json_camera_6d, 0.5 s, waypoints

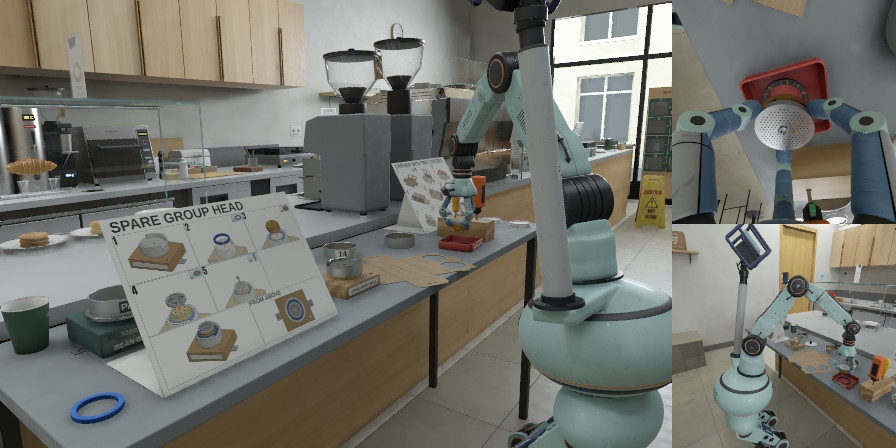R 410 -4 1598, 2 98 20, -18 -20 96, 52, tips 0 -34 146, 30 17 146, -30 17 146. Base. Camera 400, -3 -98 -19
{"arm": {"position": [0.410, -0.004, 1.598], "rotation": [-0.984, 0.059, -0.170, -0.179, -0.196, 0.964], "gripper": 0.052, "thumb": [0.000, -0.034, 0.146], "index": [0.030, 0.017, 0.146], "middle": [-0.030, 0.017, 0.146]}, "base": [0.000, 0.000, 0.000]}

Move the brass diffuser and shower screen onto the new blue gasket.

{"arm": {"position": [0.409, -0.006, 1.597], "rotation": [-0.984, 0.060, -0.170, -0.179, -0.197, 0.964], "gripper": 0.038, "thumb": [0.000, -0.020, 0.141], "index": [0.013, 0.007, 0.140], "middle": [-0.012, 0.007, 0.139]}, "base": [-0.001, 0.007, 0.000]}
